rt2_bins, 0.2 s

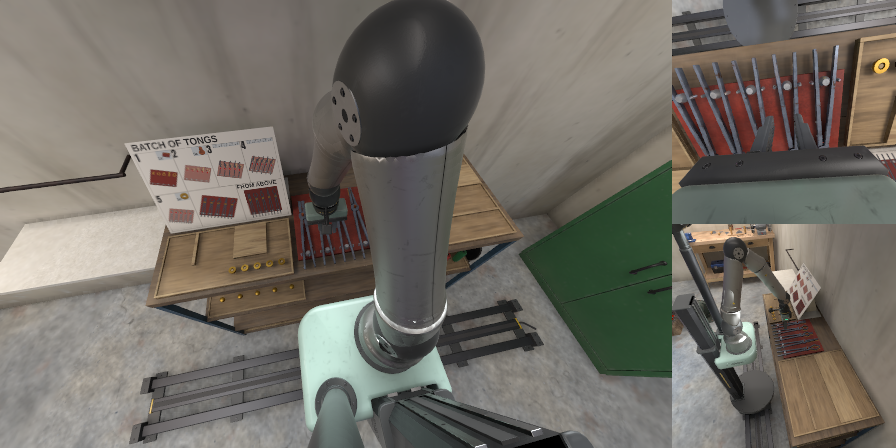R 358 94 79, 0 -1 -100, 3 100 -1, 28. Base. Camera 0 137 685, 52 -10 -85, -19 -98 0

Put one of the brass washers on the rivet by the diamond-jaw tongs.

0 116 164 128 129 127 130 190 128 128 128
